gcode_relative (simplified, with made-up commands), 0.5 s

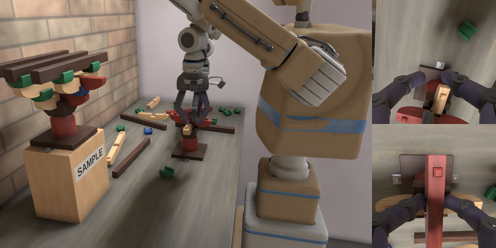R 322 -27 135, 5 12 -99, 2 99 12, 18, tips 0 -17 146, 0 18 146. L 313 88 172, 0 0 -100, 96 26 0, 18, tips 0 17 146, 0 -17 146. Base. Camera 157 892 487, 20 -91 -37, -98 -22 1

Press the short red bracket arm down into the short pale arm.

T1 G91 G1 X2.5 Y-2.0 Z24.8 A0.0 B0.0 C0.0 S59.2
T1 M100 (thumb) 0.0 -20.2 0.1
T1 M100 (index) 0.0 18.6 0.1
T2 G91 G1 X0.0 Y0.0 Z0.0 A0.0 B0.0 C0.0 S4.1
T2 M100 (thumb) 0.0 -5.0 0.0
T2 M100 (index) 0.0 5.5 0.0
